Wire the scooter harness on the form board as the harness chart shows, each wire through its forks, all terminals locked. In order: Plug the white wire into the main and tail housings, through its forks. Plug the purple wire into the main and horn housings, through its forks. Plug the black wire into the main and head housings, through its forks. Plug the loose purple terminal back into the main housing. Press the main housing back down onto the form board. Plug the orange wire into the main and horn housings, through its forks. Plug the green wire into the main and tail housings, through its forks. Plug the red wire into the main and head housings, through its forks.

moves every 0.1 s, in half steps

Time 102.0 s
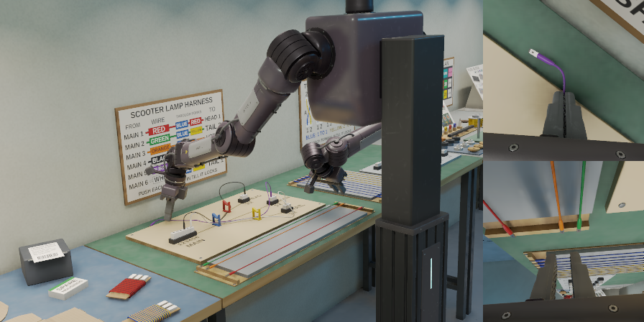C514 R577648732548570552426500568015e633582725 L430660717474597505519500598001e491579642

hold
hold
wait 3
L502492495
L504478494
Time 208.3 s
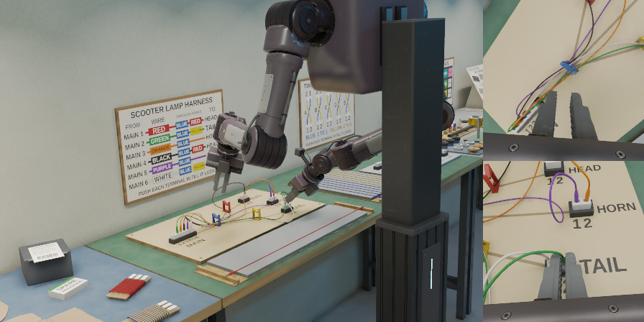C514 R531651726448571548568500573004e638576678 L476630692475594523596528490015e509575593

hold
R503500501
hold
hold
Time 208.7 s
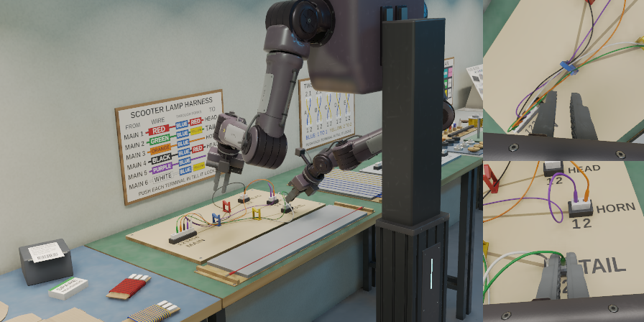C514 R531651726448571548568500573007e638576678 L476630692475594523596528490015e509575593

hold
hold
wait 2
R504500496 L503500483502510504500
R508500494 L505504462505520506500
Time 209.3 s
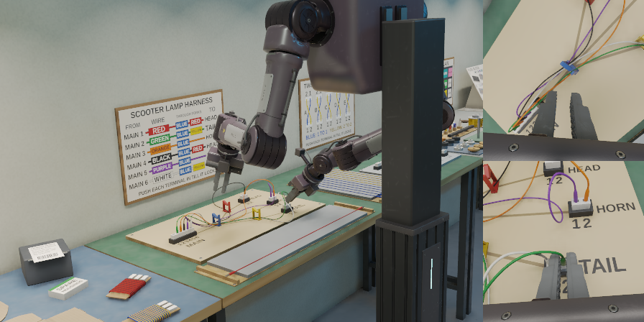C514 R531651726448571548568500573007e638576677 L476630691475594524595529487015e508574590

R509498491 L507506443508526507500
R509498491 L509506433509532509500
R511500490 L508506431510534511500
R512498492 L510508430510536511500
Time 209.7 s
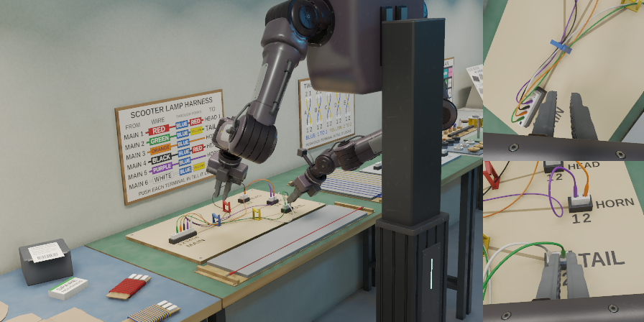C514 R533651724448571548568500573007e640575677 L477631677475590536588537469015e501563571

R514488488 L510508430510536511500
R521476483501498497500e526490503 L510510426505534511500
R531470482503490492500 L513512413497534513500
R540470487505482484500 L513516404489530514500
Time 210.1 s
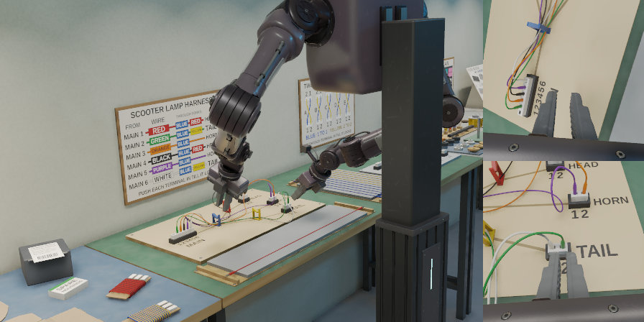C514 R537647721449572547566497575007e646573677 L479634659479587545573545448015e493544555

R540474491507478479500 L513522404481522516500
R538478497508478476500 L513524409472512516500
R538482499507476474500 L512524420467504514500
R536484500507476474508 L508522431464498513500
